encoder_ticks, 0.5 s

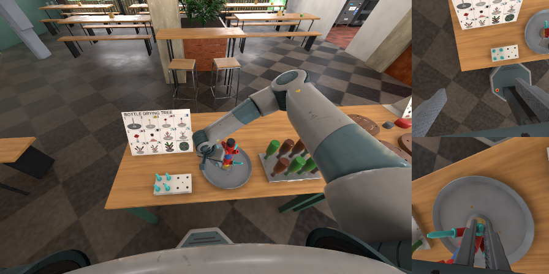R joints 88 11 -124 110 -107 77 -50, 488 -94 151, 9 -31 -95, 46 86 -24, 14. L joints -8 138 32 102 140 -94 32, 447 359 723, 0 0 -100, 0 -100 0, 128. Torso joints 878. Base. Camera 132 -4 819, 64 -5 -77, -7 -100 0
3051,2177,633,3297,836,2927,1482,14,1951,3616,2411,3206,3640,979,2407,128,878,0,0,2048

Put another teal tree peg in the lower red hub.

3050,2174,631,3295,837,2932,1483,0,1951,3616,2411,3207,3640,979,2407,128,878,0,0,2048
